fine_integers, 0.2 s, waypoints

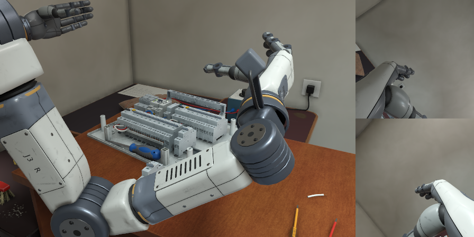R 369 -396 349, 59 80 9, 74 -58 33, 96, tips 15 -12 123, 21 106 124, 4 106 125, -13 107 122, -28 104 102. L 466 56 394, 51 -84 17, -85 -52 -3, 96, tips 15 12 123, 21 -106 124, 4 -106 125, -13 -107 122, -28 -104 102. Camera -150 -567 473, 79 45 -41, 49 -87 0
36944,-39614,34874,-14992,-11130,-19553,9600,1492,-1200,12307,2112,10562,12425,393,10631,12533,-1256,10666,12164,-2815,10434,10224,46563,5589,39418,14227,-8382,17287,9600,1503,1196,12310,2112,-10563,12425,394,-10616,12531,-1257,-10692,12153,-2816,-10437,10222

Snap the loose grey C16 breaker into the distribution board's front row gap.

36944,-39614,34874,-14992,-11130,-19553,9600,1492,-1200,12307,2112,10562,12425,393,10431,12533,-1256,10666,12164,-2815,10434,10224,46563,5589,39418,14227,-8382,17287,9600,1503,1196,12310,2112,-10563,12425,394,-10616,12531,-1257,-10692,12153,-2816,-10437,10222
